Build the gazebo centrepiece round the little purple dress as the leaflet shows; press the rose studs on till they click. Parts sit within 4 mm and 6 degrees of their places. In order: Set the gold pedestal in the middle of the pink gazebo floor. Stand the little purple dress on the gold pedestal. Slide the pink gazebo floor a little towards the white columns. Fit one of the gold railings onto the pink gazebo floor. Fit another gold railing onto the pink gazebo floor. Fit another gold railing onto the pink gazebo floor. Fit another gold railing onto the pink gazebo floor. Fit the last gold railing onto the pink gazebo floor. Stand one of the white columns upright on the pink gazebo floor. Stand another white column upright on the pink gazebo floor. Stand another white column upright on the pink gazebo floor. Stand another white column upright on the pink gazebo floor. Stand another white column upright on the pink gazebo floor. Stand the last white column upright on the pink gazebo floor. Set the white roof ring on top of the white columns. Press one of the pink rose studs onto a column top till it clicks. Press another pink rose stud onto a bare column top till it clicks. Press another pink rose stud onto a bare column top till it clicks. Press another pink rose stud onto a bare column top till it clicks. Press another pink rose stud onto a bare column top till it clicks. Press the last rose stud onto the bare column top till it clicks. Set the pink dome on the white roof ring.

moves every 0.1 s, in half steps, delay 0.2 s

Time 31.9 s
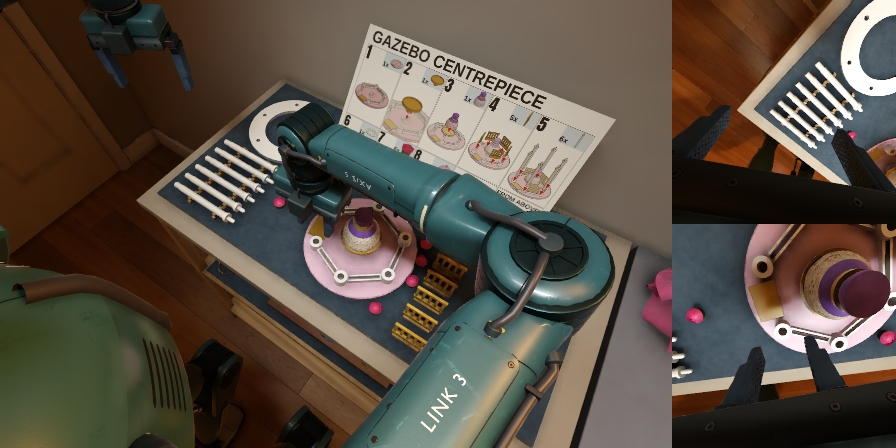C558 R496640336500600501584500446044e545568281 L425607388500600500600500492110e359566356

R500522500
hold
R500500500500500500500
hold
R500502500
R500514500
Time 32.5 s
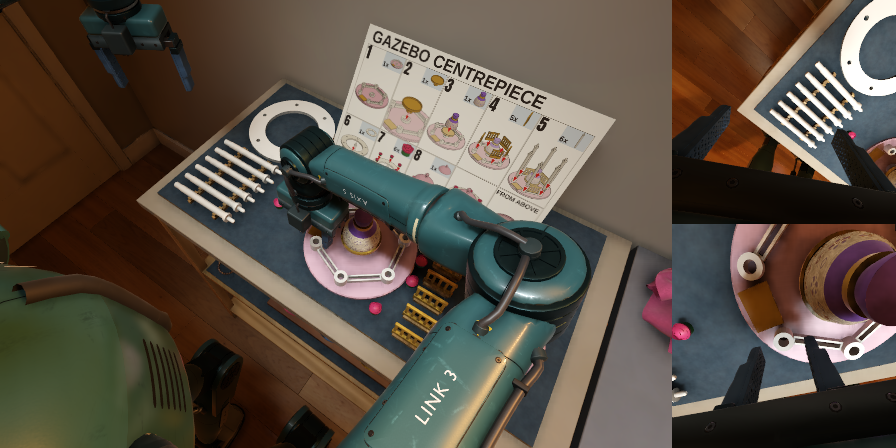C558 R496646335500600501581500442044e544571281 L425607388500600500600500492110e359566356

R500526500
R500530500
R498526501
R498516501
R500506500
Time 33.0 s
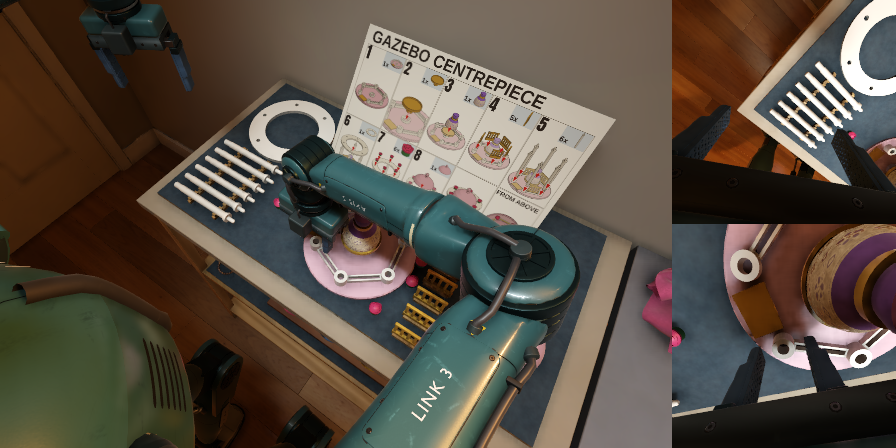C558 R496652336500600500581500442044e543574282 L425607388500600500600500492110e359566356

hold
R502500499500500500473
R500500500
hold
hold
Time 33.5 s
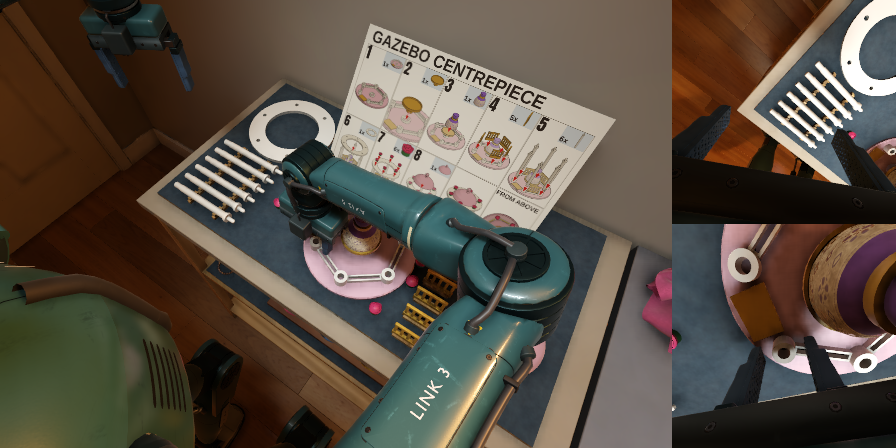C558 R496652336500600501581500442034e543575282 L425607388500600500600500492110e359566356

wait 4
R500500500500500500490
R497500499
R489500502
R477500505
R468500508500500500500
R463500509
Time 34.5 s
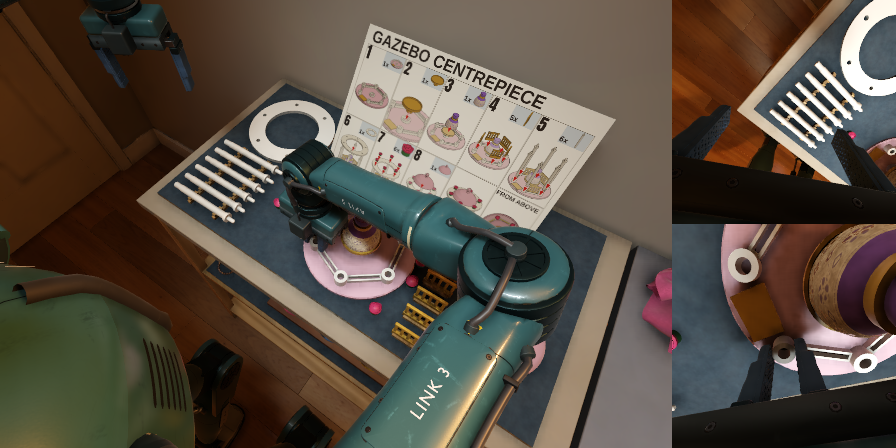C558 R496652336500600500581500442023e542575283 L425607388500600500600500492110e359566356

R461498510
R463498509
R466498509
R468498508
hold
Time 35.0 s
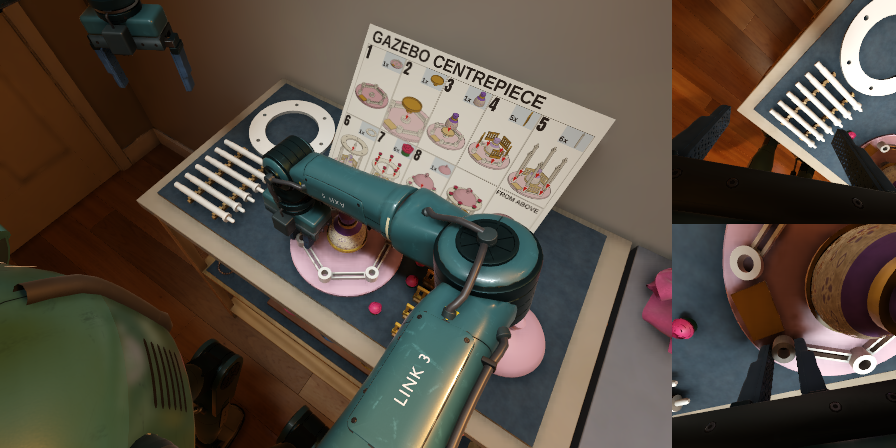C558 R488653338500600500581500441024e537576287 L425607388500600500600500492110e359566356

R488498503
R494498501
hold
R496498500500498500514
hold
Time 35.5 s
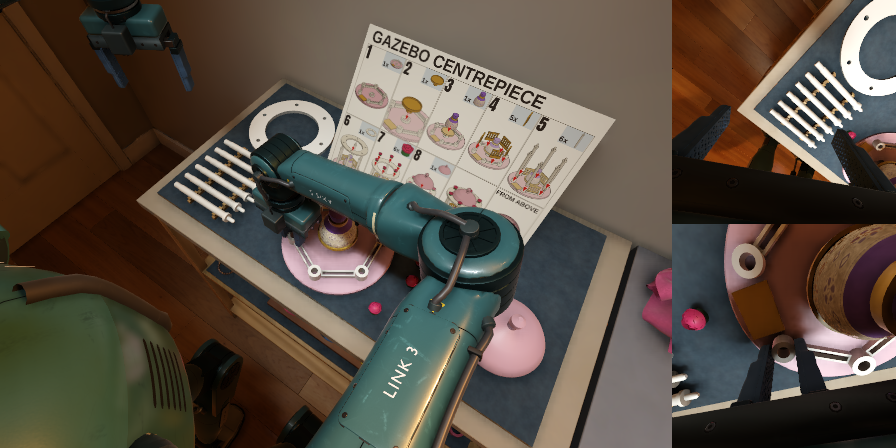C558 R485653339501600500581500441023e536576288 L425607388500600500600500492110e359566356

R498498501500500500500
hold
hold
hold
R502482499
R505464497500504500497
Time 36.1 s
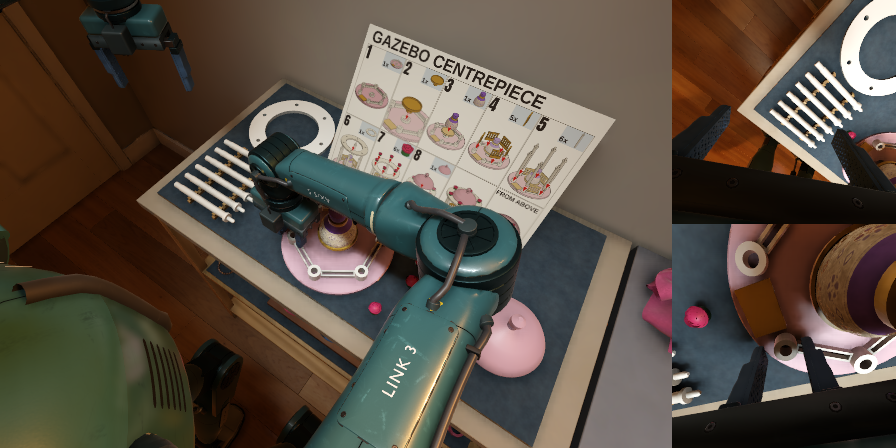C558 R484652339500600500581500442037e535576288 L425607388500600500600500492110e359566356

R515458486500518500500
R525466473500532500500
R536472463500544500500e539472469
R544478456500552500495e546472460
R551482454500554500500
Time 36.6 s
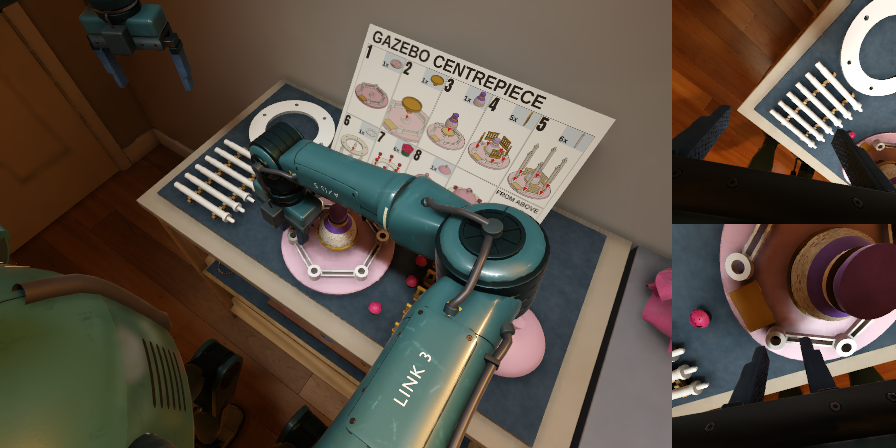C558 R488644335500600501571500430034e542570284 L425607388500600500600500492110e359566356

R557484451498554501497
R563486449498554501500
R569488448500554500497
R576492448500554500500
R582496447500554500500
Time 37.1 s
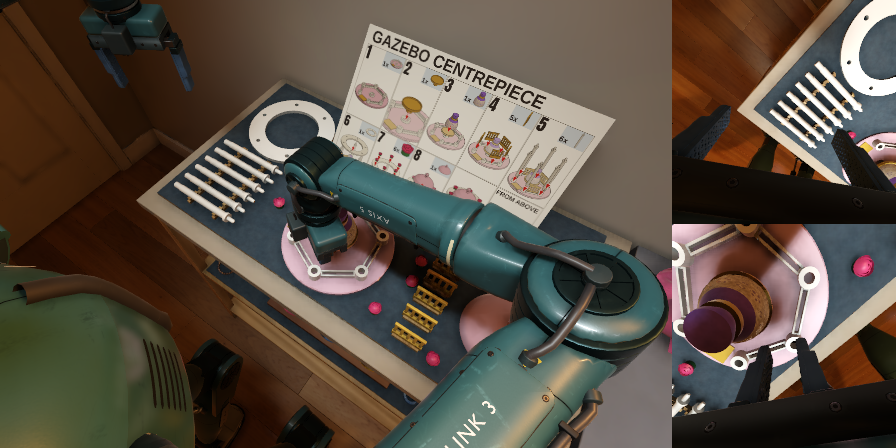C558 R503639322500600501529501404024e555565268 L425607388500600500600500492110e359566356

R586498449497554499500
R585500452497554499500e535492420
R584504453500552500500
R583504456500552500497
R575506461499546498500
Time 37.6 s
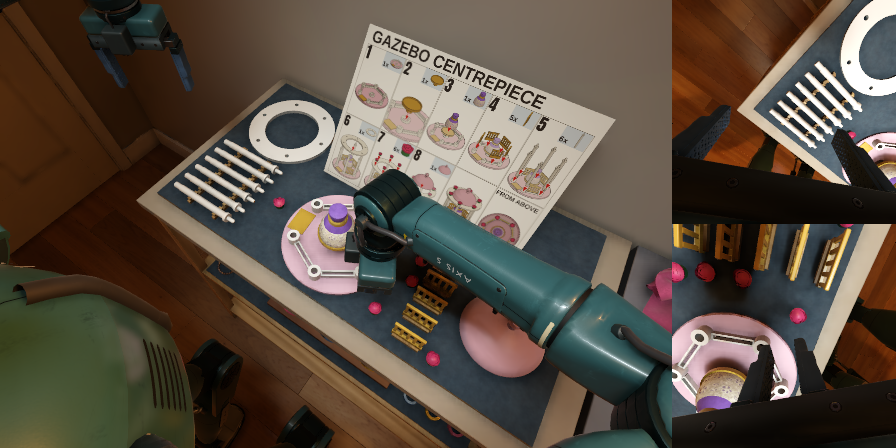C558 R524639308500600501480501402023e566564246 L425607388500600500600500492110e359566356

R562508471499538498500
R543512478500526500500
R527516486500516500500
R513512494
R504504500499502498500
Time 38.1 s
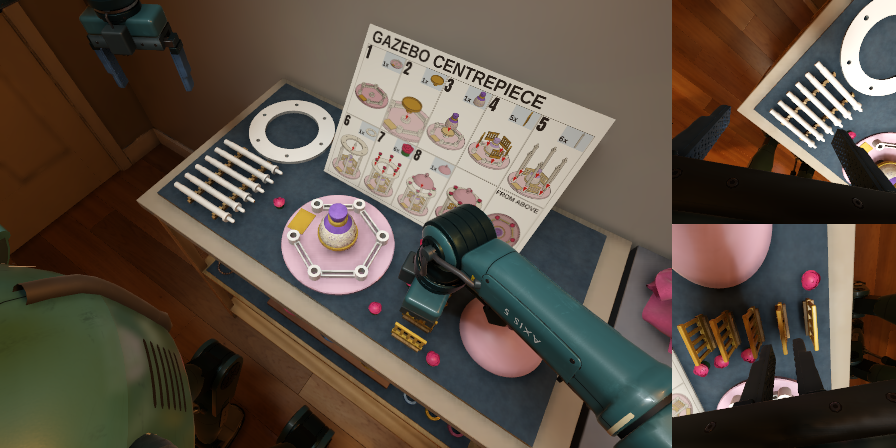C558 R540641300500600501448501415020e569566233 L425607388500600500600500492110e359566356

hold
R500498500500500500500
R498502501
R497514502502504499500
R496528500502506499500
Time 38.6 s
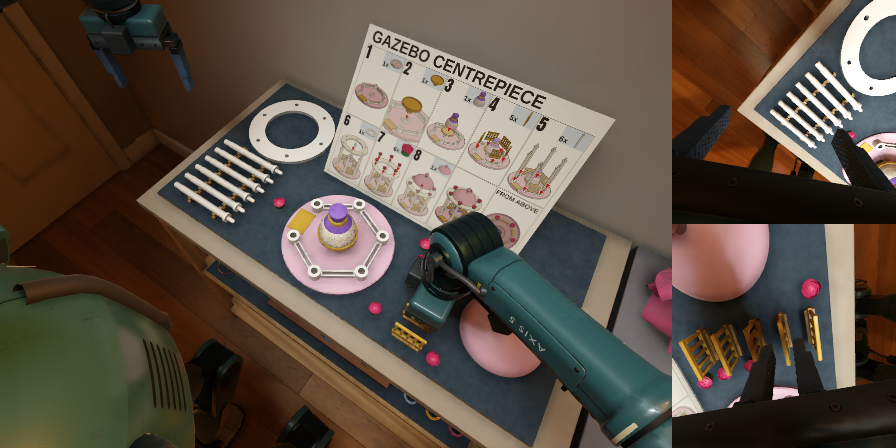C558 R541642299501600501446501416020e569567233 L425607388500600500600500492110e359566356

R497532499502506499500
R500530500
R500518500
hold
hold
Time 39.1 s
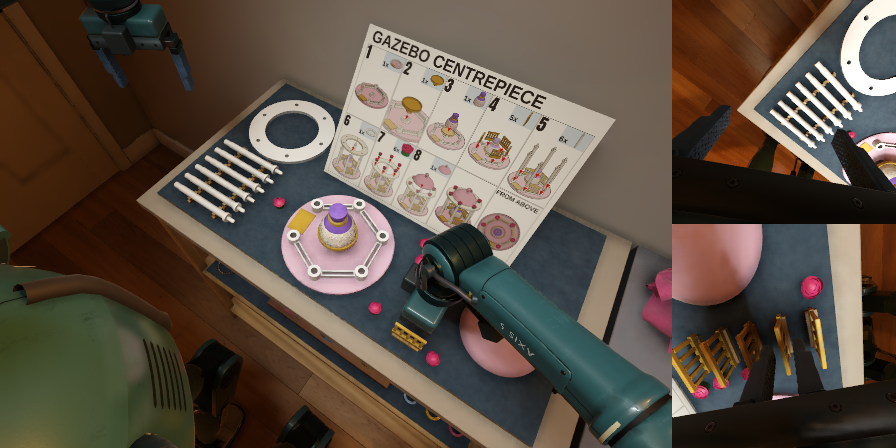C558 R541649299501600502443502418020e569570234 L425607388500600500600500492110e359566356

R500500500500500500479
hold
hold
hold
hold
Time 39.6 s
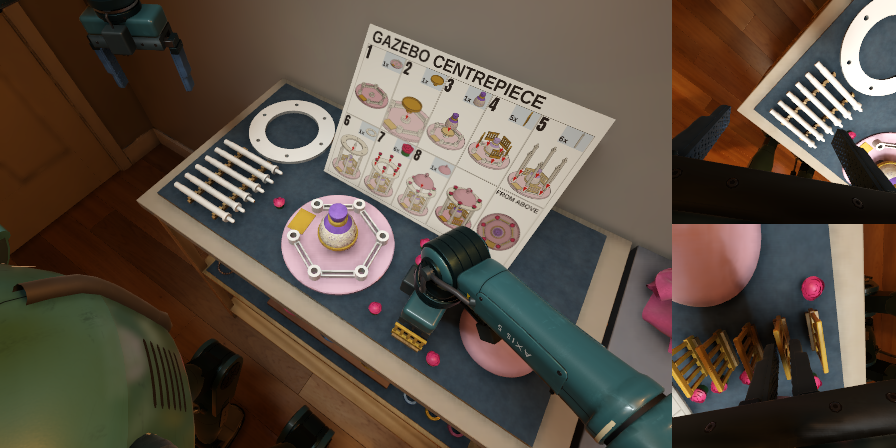C558 R541649299502600502443502418005e569570234 L425607388500600500600500492110e359566356

hold
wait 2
R495484503501498502500
R488468507499494503500
R471468518499484503500e494480525
R454478528499476506500
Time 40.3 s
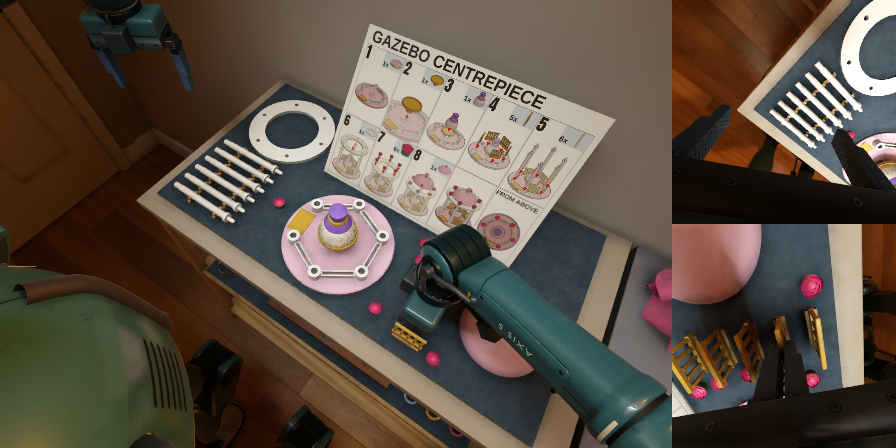C558 R540646300501600502445502417004e569568234 L425607388500600500600500492110e359566356

R443482538498470508500
R437484539497468511500
R434486541497466511500
R433486544497466511500
R434484541496466509500
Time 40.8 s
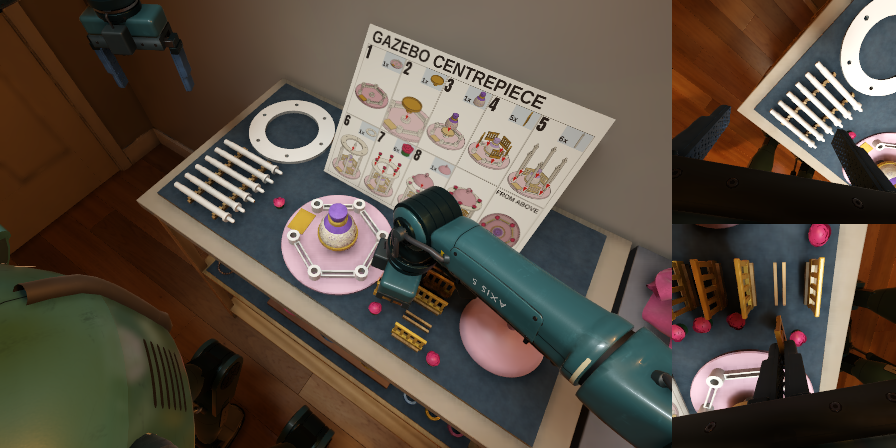C558 R525641309493600499469497405004e566567248 L425607388500600500600500492110e359566356

R437486539495468510500
R444488535496472509500
R454494528497476507500
R468504520498484504500e481502533
R480514513499490503500e486504523
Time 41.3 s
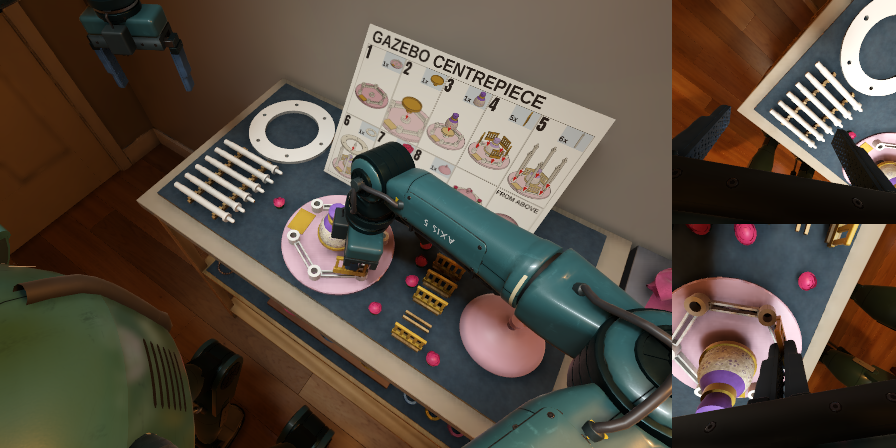C558 R510637319486599493496492400004e559568263 L425607388500600500600500492110e359566356

R492512505
R497506499
hold
hold
R501500502498500501500
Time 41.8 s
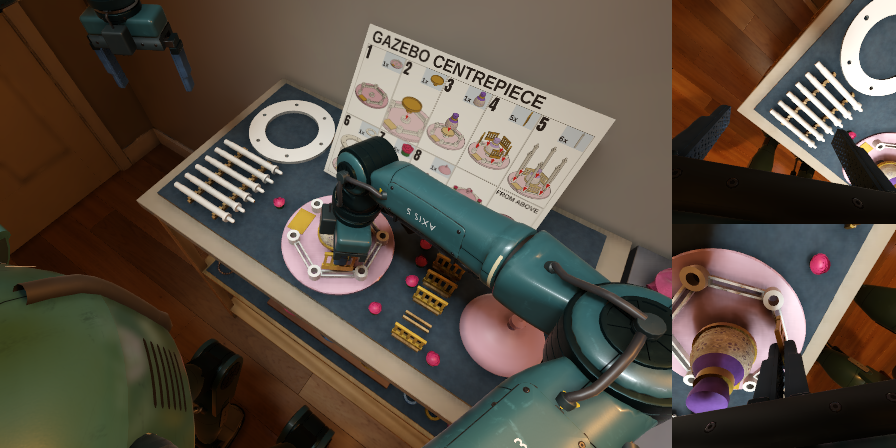C558 R507640321486599492500492400004e557568266 L425607388500600500600500492110e359566356

R500504500
R502506499
R502508499
R502508499498500501500
R500510500
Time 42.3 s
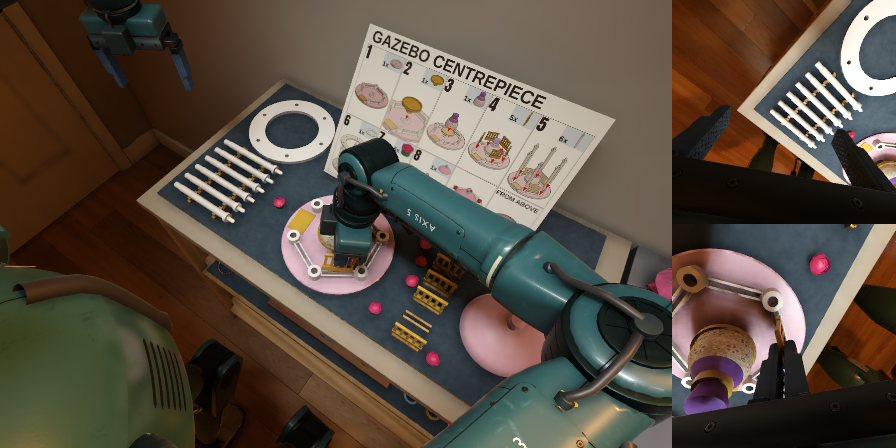C558 R507641321485598491501491400004e557569266 L425607388500600500600500492110e359566356

R500510500498500501500
R500508500
R500508500
R499506503
R500502507
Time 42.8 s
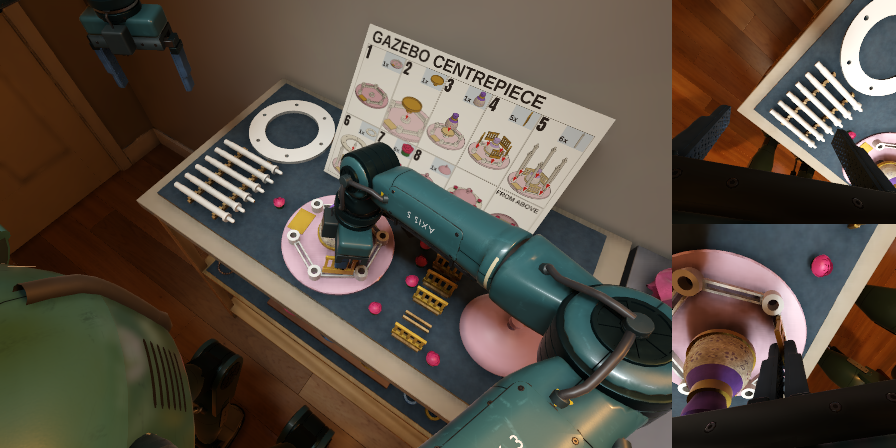C558 R507643321484598490501490401004e557570267 L425607388500600500600500492110e359566356

hold
R502502503
R504504502502500496500
R504506500504500495500
R502506499506500491500
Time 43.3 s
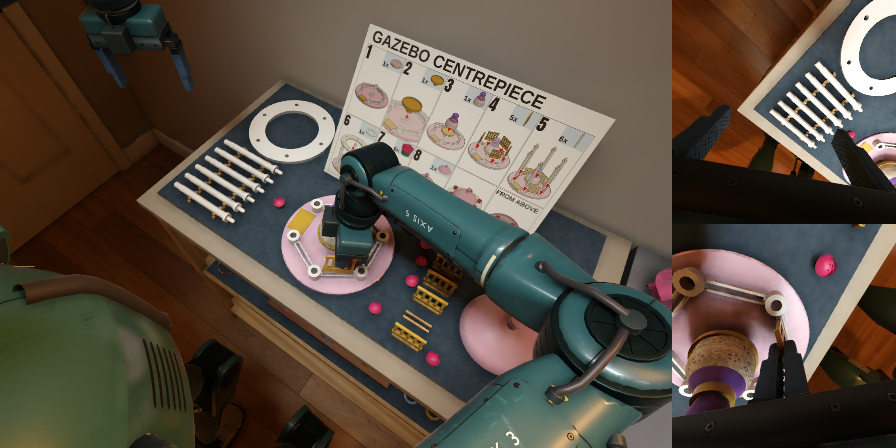C558 R508644322485598490500490401004e556571267 L425607388500600500600500492110e359566356

R501508497507500489500
R498508497509500488500 L500500500
R498508497509500488500
R498508497509500488500
R497506495507500489500
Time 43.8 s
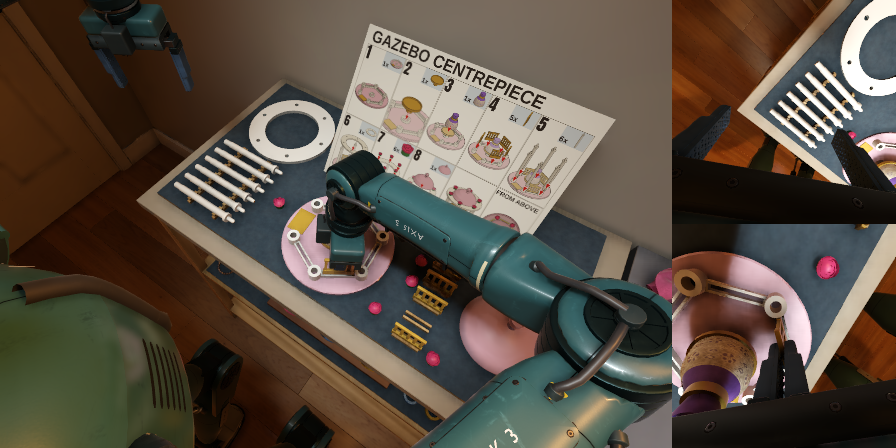C558 R507645321494600496500496400004e556569268 L425607388500600500600500492110e359566356

R498504497505500492500
hold
hold
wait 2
R499502498
R498502497
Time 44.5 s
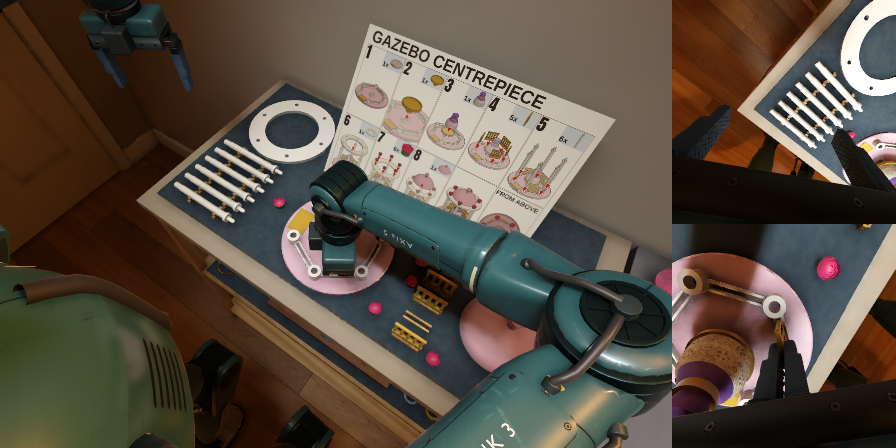C558 R507646321500600500500500400004e555568269 L425607388500600500600500492110e359566356

hold
hold
R499500498497500499513
hold
hold
hold
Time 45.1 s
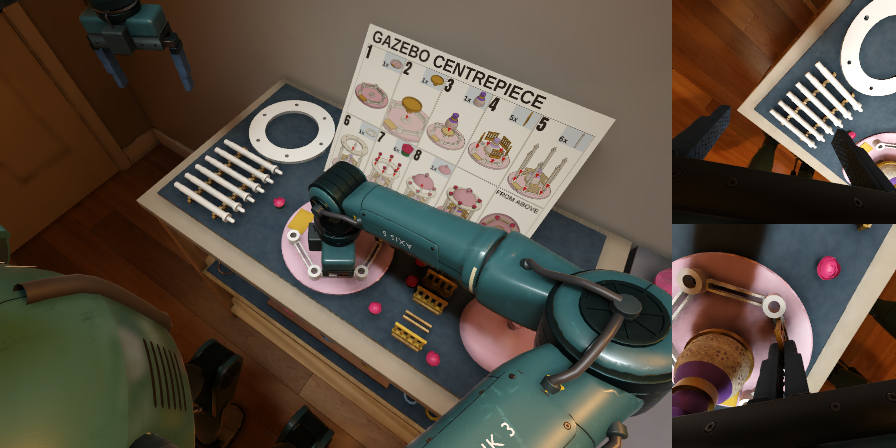C558 R506646320500600500500500400011e555568269 L425607388500600500600500492110e359566356

R500500500
hold
hold
R500484500
R506468499500502500500
R524464492503510501500
